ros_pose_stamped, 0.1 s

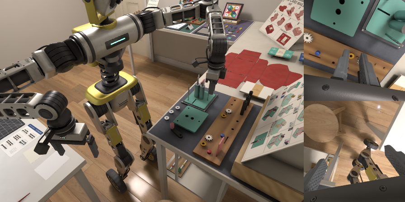R 300 -358 196, 0 0 -100, -79 -62 0, 110. L 435 231 170, -1 0 -100, -32 95 1, 20. Base. Camera 763 -420 715, -57 50 -65, 71 70 -8
right_pose: {position: {x: 0.2999, y: -0.3577, z: 0.1964}, orientation: {x: 0.899, y: -0.437, z: 0.000, w: 0.000}}
right_gripper: {position: 0.1100}
left_pose: {position: {x: 0.4352, y: 0.2308, z: 0.1696}, orientation: {x: 0.162, y: -0.987, z: -0.002, w: 0.003}}
left_gripper: {position: 0.0200}
base: {forward: 0.0000, left: 0.0000, turn_left: 0.000}

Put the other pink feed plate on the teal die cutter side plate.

right_pose: {position: {x: 0.2999, y: -0.3576, z: 0.1962}, orientation: {x: 0.899, y: -0.437, z: 0.000, w: 0.000}}
left_pose: {position: {x: 0.4670, y: 0.1973, z: 0.1686}, orientation: {x: -0.021, y: -1.000, z: 0.000, w: -0.003}}
base: {forward: 0.0000, left: -0.0001, turn_left: 0.000}
